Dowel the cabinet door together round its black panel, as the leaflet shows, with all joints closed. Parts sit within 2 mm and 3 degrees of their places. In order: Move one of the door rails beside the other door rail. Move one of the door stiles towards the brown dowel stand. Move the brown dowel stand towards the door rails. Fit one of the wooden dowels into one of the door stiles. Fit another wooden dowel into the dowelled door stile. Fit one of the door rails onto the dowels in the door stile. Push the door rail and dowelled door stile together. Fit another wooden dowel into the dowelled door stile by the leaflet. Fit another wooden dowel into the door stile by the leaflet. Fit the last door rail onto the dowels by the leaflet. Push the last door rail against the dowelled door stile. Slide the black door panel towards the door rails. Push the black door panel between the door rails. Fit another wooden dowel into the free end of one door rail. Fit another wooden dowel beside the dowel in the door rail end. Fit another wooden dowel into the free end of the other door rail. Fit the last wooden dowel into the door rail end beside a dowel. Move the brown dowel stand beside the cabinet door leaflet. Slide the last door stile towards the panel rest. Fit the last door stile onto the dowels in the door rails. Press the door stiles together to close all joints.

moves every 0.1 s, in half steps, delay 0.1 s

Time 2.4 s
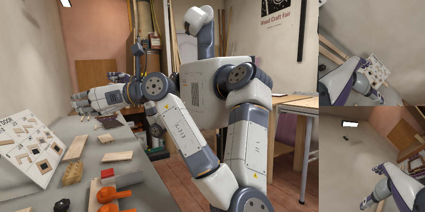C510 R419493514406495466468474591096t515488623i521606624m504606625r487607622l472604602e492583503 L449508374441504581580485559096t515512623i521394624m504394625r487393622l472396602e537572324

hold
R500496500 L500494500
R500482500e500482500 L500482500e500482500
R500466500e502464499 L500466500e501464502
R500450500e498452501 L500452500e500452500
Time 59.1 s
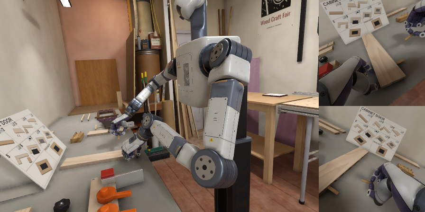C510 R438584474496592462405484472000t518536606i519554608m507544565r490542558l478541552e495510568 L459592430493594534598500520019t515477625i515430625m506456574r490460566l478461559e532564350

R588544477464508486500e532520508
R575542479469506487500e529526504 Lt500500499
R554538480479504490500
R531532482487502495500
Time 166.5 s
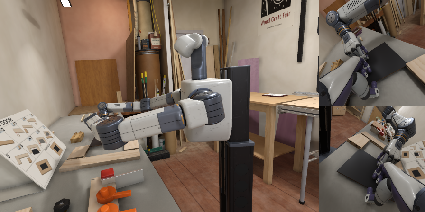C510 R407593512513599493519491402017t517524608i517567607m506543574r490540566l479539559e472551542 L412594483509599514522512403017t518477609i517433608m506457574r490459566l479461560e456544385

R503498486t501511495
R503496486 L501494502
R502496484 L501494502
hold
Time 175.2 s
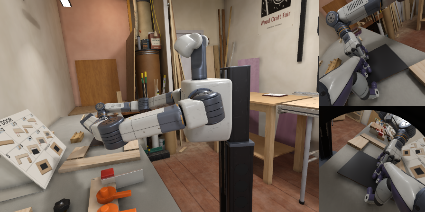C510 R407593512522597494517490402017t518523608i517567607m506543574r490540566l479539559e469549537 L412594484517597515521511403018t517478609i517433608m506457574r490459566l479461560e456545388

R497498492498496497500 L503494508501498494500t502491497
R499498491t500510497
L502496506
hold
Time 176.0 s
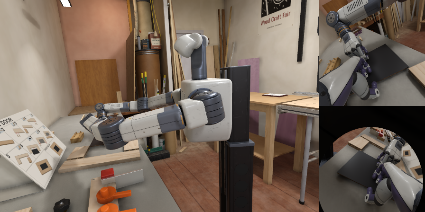C510 R407593512523597494518489402017t517523608i517567607m506543574r490540566l479539559e467548534 L412593484519597516523511403018t518478609i517433608m506457574r490459566l479461560e456545388

hold
hold
R501498490500500500500 L501496504
R501498487500502500500 L501496502501502502500
R501498487 L501496502
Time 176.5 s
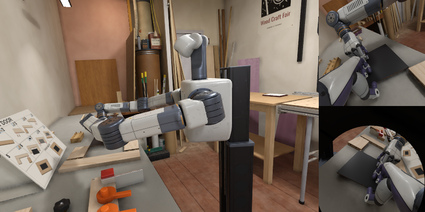C510 R407593511523597494517490402017t517523608i517567607m506543574r490540566l479539559e468548535 L412593483519597515522511403018t517478609i517433608m506457574r490459566l479461560e456545388

R501498487t501510497 L503496501
R501498487
R502500489 L501496502
R501500490 L502498503
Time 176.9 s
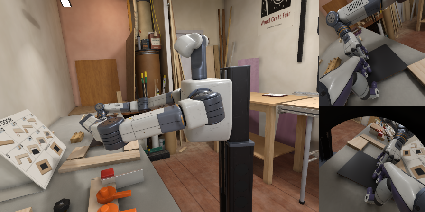C510 R407593510523597494517490402017t517523608i517567607m506543574r490540566l479539559e468549535 L412593482519597515522511403018t517478609i517433608m506457574r490459566l479461560e456546387

R501500490
L503498505t500490497
R501498490 L502498503
R499498488 L502498503
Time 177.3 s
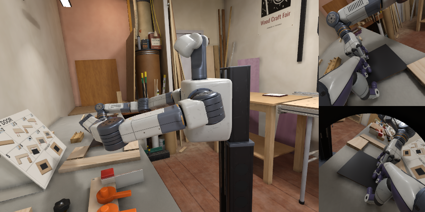C510 R408593510523597494517490402017t517523609i517567607m506543574r490540566l479539559e468549536 L412594482519597515522511403018t517478609i517433608m506457574r490459566l479461560e456546386

R501498487 L502496503
R501496487 L502496503
R501496487 L503496501
hold
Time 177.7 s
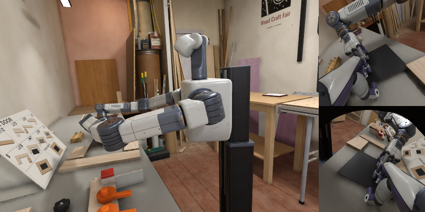C510 R408593509523597494517490402017t518523609i517567607m506543574r490540566l479539559e468549536 L413593481519597515522511403018t517478609i517433608m506457574r490459566l479461560e456546385

hold
Rt500509496
Lt501491497
hold
Rt500509497
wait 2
Lt502491497
hold
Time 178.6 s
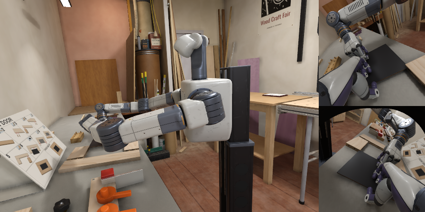C510 R408593509523597494517490402017t517523608i517567607m506543574r490540566l479539559e469549536 L413593481519597515522511403018t518478609i517433608m506457574r490459566l479461560e456546385

hold
R502498484e502498503 L503496498500500500500
R504498473498498501500e501500504 L507496488
R506496459 L509496474
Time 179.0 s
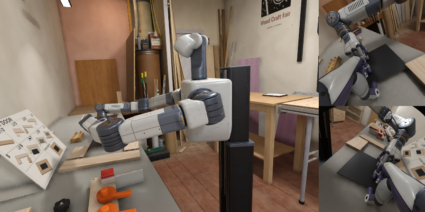C510 R408593507523597494518489402017t517523608i517567607m506543574r490540566l479539559e469549537 L413593478519597515522511403018t518478609i517433608m506457574r490459566l479461560e456546383

R508498451 L511496466
R511498444 L511496459t500490497
R512498443 L513496458
R511498442 L511496456
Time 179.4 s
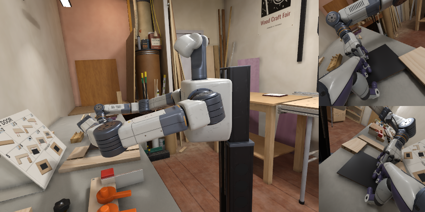C510 R410593497523597494518490402017t517523608i517567607m506543574r490540566l479539559e470552537 L415593469518597515522511403018t517478609i517433608m506457574r490459566l479461560e457546373

R511498442 L511496456e509494453
R510500447t501509497 L510498462499500498500
R508498458 L508498473t500493497i499497500
R503500479 L507498481
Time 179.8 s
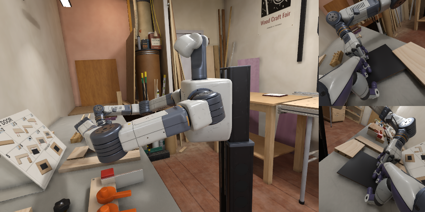C510 R411594490523597494518490402017t517523608i517567607m506543574r490540566l479539559e470554536 L417594461519597515522510403018t517478609i517432608m506457574r490459566l479461560e459546365

R499500496 L505496487i500498500
R499502506 L505496487
R497502507 L503494486t501495497
R499500506t500503499 L504476488
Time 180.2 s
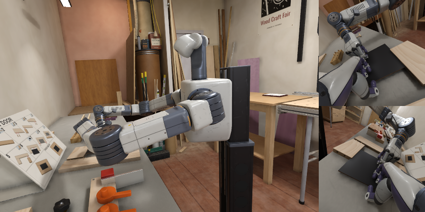C510 R411594490523597493518489402009t518531606i517567607m506543574r490540566l479539559e470554536 L418593458519597515522510403014t517472606i517430608m506457574r490459566l479461560e460546362

Rt500498500 L502458489t500503500
Rt499496501 L502454492
R501500497t499496501 L502464492t500504501
R503500483 L506472477t500502501e506482477
